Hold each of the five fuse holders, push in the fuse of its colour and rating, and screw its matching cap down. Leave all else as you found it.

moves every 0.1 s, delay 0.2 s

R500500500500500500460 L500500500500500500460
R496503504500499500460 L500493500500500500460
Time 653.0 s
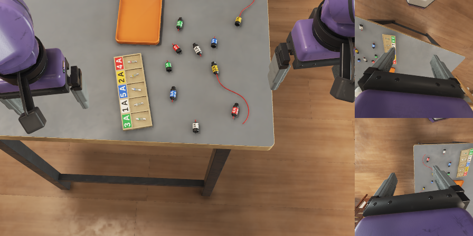C569 R551636319500600500401500489094e583611247 L449646312500600500401500488094e400582245

R491507510500498500460 L500482500500501500460
R482515521500496500474 L503464501502507497471
R473523532500494500500 L507447503504516492500
R465530542500493500500 L514442506509530486500
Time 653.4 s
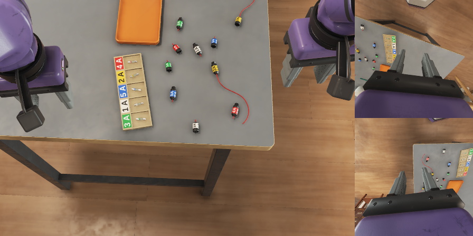C569 R550637321500600500401500487030e582611248 L449643312500600500401500489031e400581244

R459535548500492500500 L520446509515545480500
R456538552501491500500 L525459512522556477500e457512509
R455540553501490501500 L528471513529562477500e450518513
R455542553501490501500 L529483514535562478500e448524515
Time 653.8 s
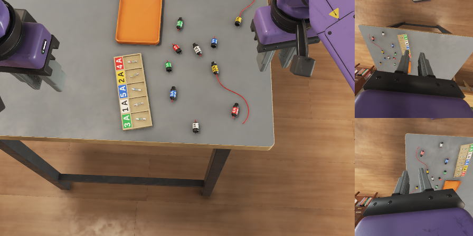C569 R539646333501600499402500480028e575611258 L454626314516598508404514523026e396581243

R456543553501490501500 L530491513541560480500e449530516
R456544552501491500500 L531498513546556482500e451536518
R456545552501491500500 L531504513551553483500
R459545548501491500500 L531511513556549485500
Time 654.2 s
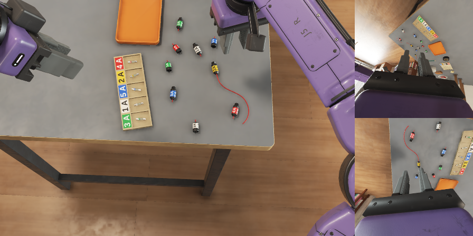C569 R525659350500600499405500470028e562613273 L463621318548585520444512582026e380587247

R464545542502492501500 L530518513560544486500
R474541532502494500500 L530529512564539488500
R484534521 L530542511565533489500
R492523511501498500500 L526553508557525491500e482573524
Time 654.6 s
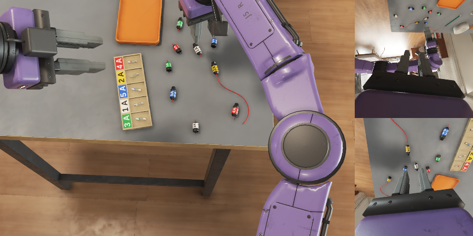C569 R514672363500600499408500462028e544621285 L471623322572563530488470594026e367601254

L519561505543516493500e489565519
R499505502 L512557502527509496500e494551513
L506547500
L503531499
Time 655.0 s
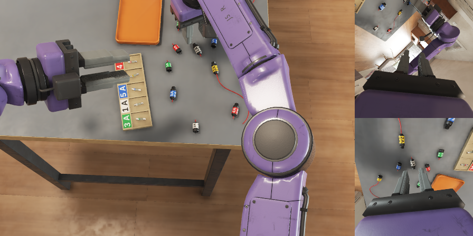C569 R510681368500600499409500459028e536627289 L480640326588532536508417555026e361622262

L501517499
hold
hold
hold
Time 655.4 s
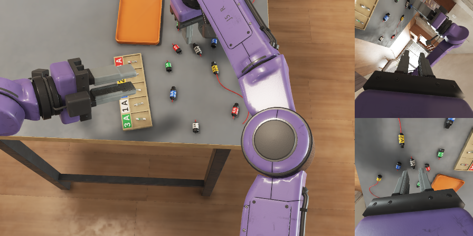C569 R510681369500600500409500459028e536627289 L481650326589528536508413548026e360631263

hold
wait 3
R500504500500500500493
R500508500
R500514500
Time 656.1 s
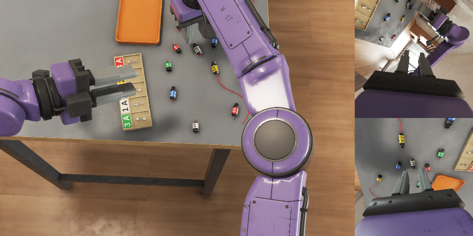C569 R510681369500600500409500459026e536627289 L481650326589528536508413548026e360631263

R500516500
R500517500
R500516500
R500513500
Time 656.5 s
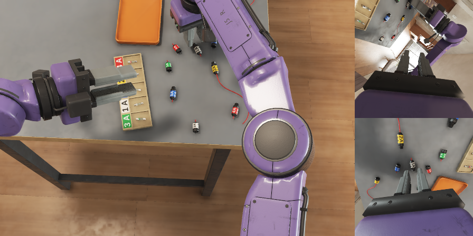C569 R510685369500600500409500458021e536629289 L481650326589528536508413548026e360631263

R500511500
hold
hold
hold
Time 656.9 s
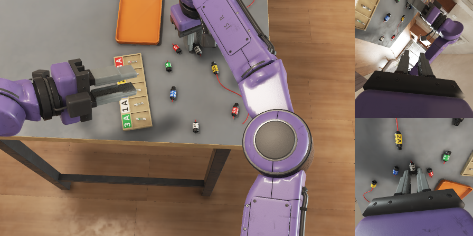C569 R510689369500600500409500459021e537631289 L481650326589528536508413548026e360631264

hold
R500500500500500500479
hold
hold
hold
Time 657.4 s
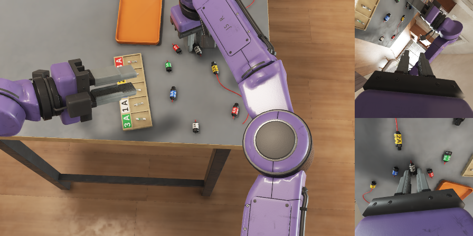C569 R510690369500600500409500459020e537631289 L481650326589528536508413548026e360631263

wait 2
R500490499500498500500
R500478498500494501500
R499465494501479502500
R499459490501462503500
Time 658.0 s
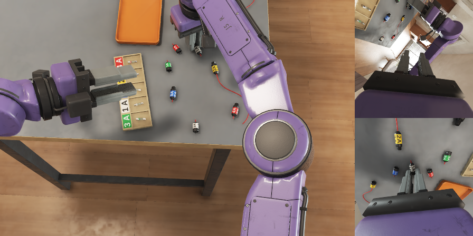C569 R510689369500600500409500458012e537631289 L481650326589528536508413548026e360631263

R497462486502446503500
R497468483502436504500
R496475482503431504500
R496479482504429504500
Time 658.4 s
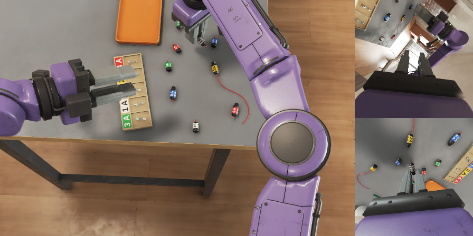C569 R509677366497600501433499425012e540625287 L481650326589528536508413548026e360631264

R496482482505428504500
R495484481506428504500
R495486481507428504500
R495486481508428504500
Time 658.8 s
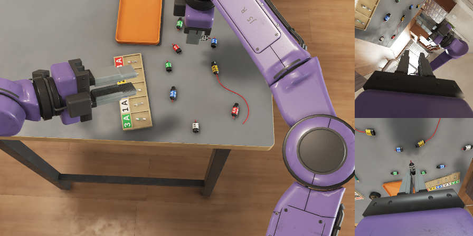C569 R508670360492600501504502400012e547620284 L481650326589528536508413548026e360631264

R494487481509428504500
R493488481510428504500
R493489480511428504500
R493490480512429504500
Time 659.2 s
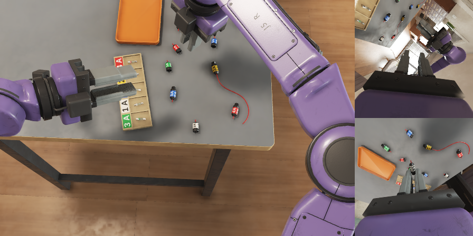C569 R506666354486599502573511433012e554618280 L481650326589528536508413548026e360631264

R492490480513429503500
R492490480514429503500
R491490480515429503500
R489490479515429503500
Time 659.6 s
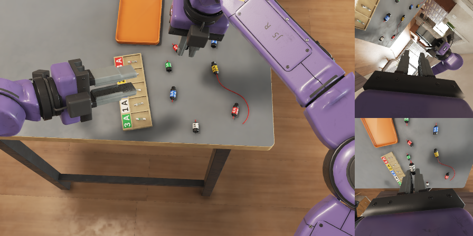C569 R504663349482598502598518496012e559617277 L481650326589528536508413548026e360631264

R488491479516430503500
R487490478517430503500
R484490477518430503500
R481489476519431503500
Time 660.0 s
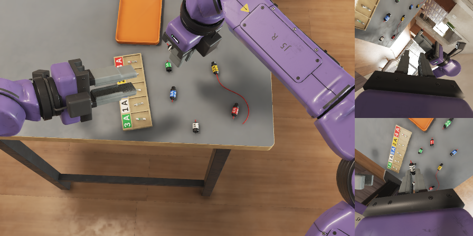C569 R501660341476597502565514575012e563616274 L481650326589528536508413548026e360631264

R477489476518437503500
R474488476517445503500
R473489479512459502500
R474490483508473502500
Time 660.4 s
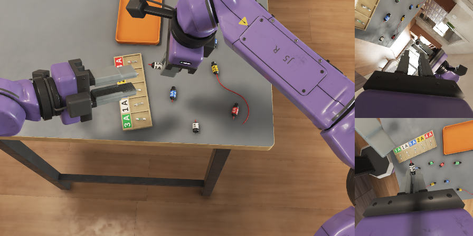C569 R495656334471596503497496600012e566616271 L481650326589528536508413548026e360631264

R478492487504486501500
R483494491502493501500
R488496494
R493498497
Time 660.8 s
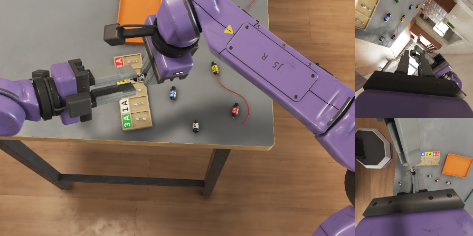C569 R487653329469595503467487594012e566615271 L481650326589528536508413548026e360631263

R496499499500500500500
hold
hold
hold
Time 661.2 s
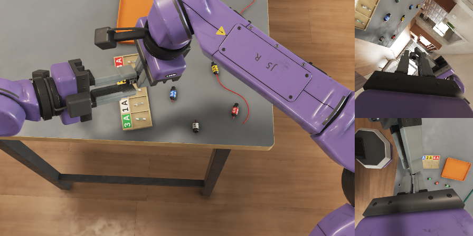C569 R484653327469595502466486593012e565614272 L481650326589528536508413548026e360631264

L500500500500500500474
hold
hold
hold
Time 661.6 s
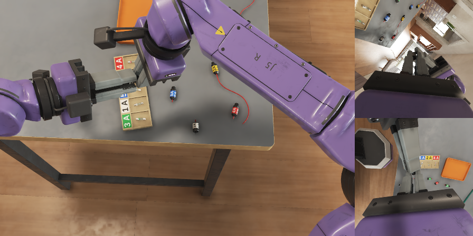C569 R484653328469595503466486593012e564614272 L481650326589528536508413548011e360631264

hold
hold
R500500499500500500510
hold
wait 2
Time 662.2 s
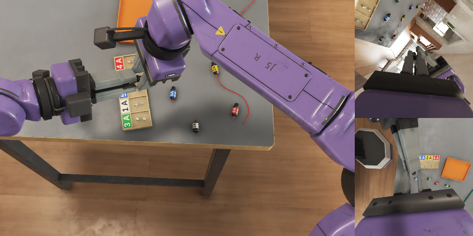C569 R484653327469595503466486593022e564614272 L481650326589528536508413548011e360631264

R504496501500500500507
R511490503
R518486505498500505500
R523488507494500513500
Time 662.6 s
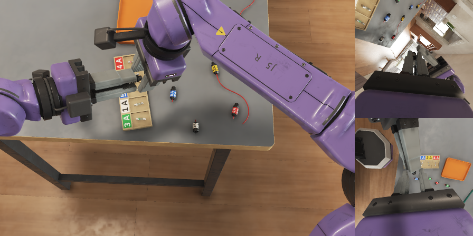C569 R484652327469595503466486593029e565614272 L481650326589528536508413548011e360631264

R516500508489501523500
R503519507485501531500
R488538505482501535500
R477553503480500537500
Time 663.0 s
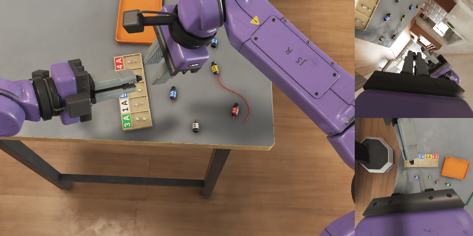C569 R490649329459591498468487594029e569617270 L481650326589528536508413548011e360631264

R473559501481500535500
R474559500484500530500
R479552500488500522500
R486542499493500514500
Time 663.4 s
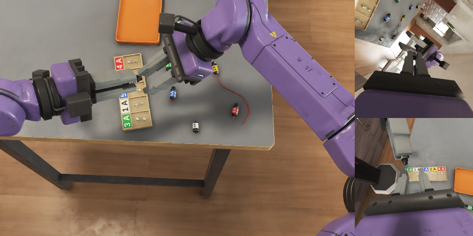C569 R484665330425564480471496596029e572632272 L481650326589528536508413548011e360631263

R492528499
R497516499499500503500
hold
hold
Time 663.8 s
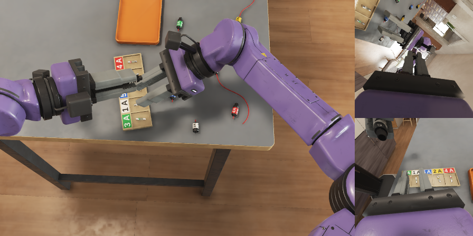C569 R480678330417549475471500596029e571642274 L481650326589528536508413548011e360631264

hold
hold
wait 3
R499503500500501500481
R499507501500502500500
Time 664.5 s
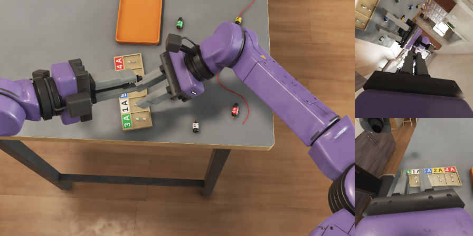C569 R480679330416549475471500596029e571643274 L481650326589528536508413548011e360631264

R499511501
R499514501500502500500
R500514500
R500514500
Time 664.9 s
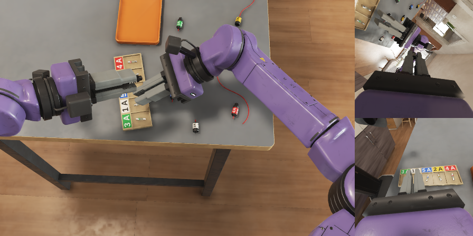C569 R479681331416549476473500596009e571644274 L481650326589528536508413548011e360631264

R500511500500501500500
R500509500
hold
R500503500
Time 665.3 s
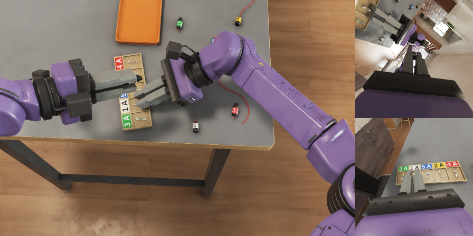C569 R479685331416549477474500597009e571645274 L481650326589528536508413548011e360631264

hold
hold
hold
R500501500500500500497
hold
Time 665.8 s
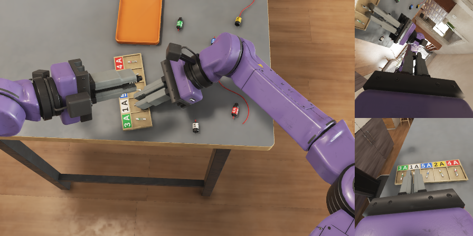C569 R479686331416549478474500597009e571646274 L481650326589528536508413548011e360631264

R500501500500500500497
hold
hold
R500501500500500500505
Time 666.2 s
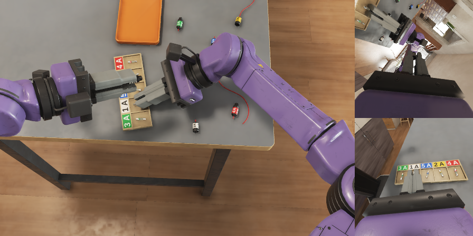C569 R479686331415549478474500597004e571646274 L481650326589528536508413548011e360631264

hold
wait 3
R500490500
R502478500499500500500
R508458501498499502500
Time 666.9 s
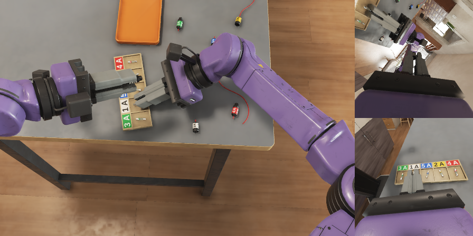C569 R479686331415548478474500597004e571646274 L481650326589528536508413548011e360631264

R516444503495497504500
R531436506491494509500
R542435507486491513500
R538439503484489516500
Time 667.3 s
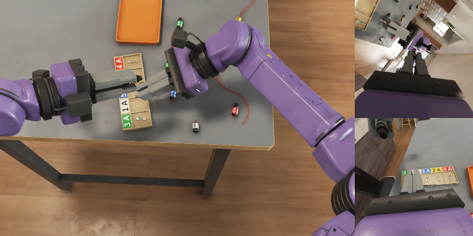C569 R482674331415546475473502596004e572643273 L481650326589528536508413548011e360631264

R525447497483489516500
R505461493488491512500
R491475491
R488487493
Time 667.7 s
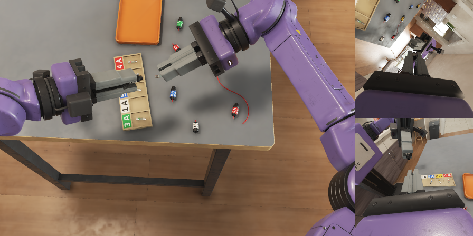C569 R493655332412527460462512592004e570640275 L481650326589528536508413548011e360631264

hold
R497498498499500501500
hold
hold
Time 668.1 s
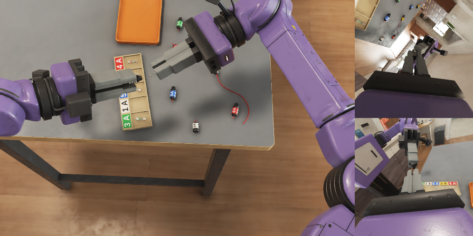C569 R490651330413522456458515590004e569640276 L481650326589528536508413548011e360631264

hold
R500500500
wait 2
R500501500501500498500
R499501500502499496500
R499502500503499494500
R499501500503499494500
